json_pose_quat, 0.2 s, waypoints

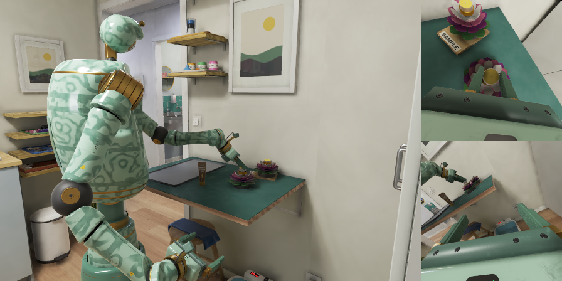R 252 -361 -8, 87 48 -7, 44 -84 -32, 110. L 624 53 104, 67 -11 -73, -16 -99 0, 34. Base. Camera -46 -1071 474, 40 90 -18, 91 -41 0
{"right": {"position": [0.252, -0.361, -0.008], "rotation": [0.273, -0.728, -0.066, -0.625], "gripper": 0.110}, "left": {"position": [0.624, 0.053, 0.104], "rotation": [0.030, 0.927, -0.074, 0.366], "gripper": 0.034}, "base": [0.000, 0.000, 0.000]}

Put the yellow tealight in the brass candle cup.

{"right": {"position": [0.251, -0.361, -0.008]}, "left": {"position": [0.627, 0.054, 0.098], "gripper": 0.032}}
